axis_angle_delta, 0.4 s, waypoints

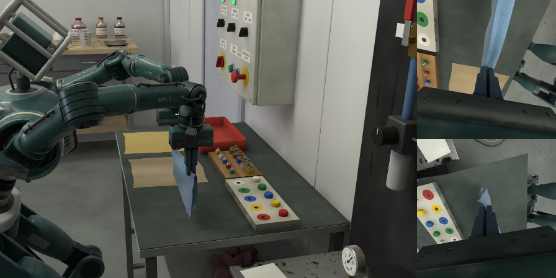R 464 -303 172, -1 0 -100, -100 -1 1, 2. L 459 -113 174, 0 0 -100, -100 -1 0, 2. Base. Camera 226 -1429 679, 23 91 -34, 97 -24 1

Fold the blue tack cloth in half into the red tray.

right position: 0.0 0.0 0.0; gripper: 0.4
left position: 0.0 0.0 0.0; gripper: 0.4
base: 0.0 0.2 0.0
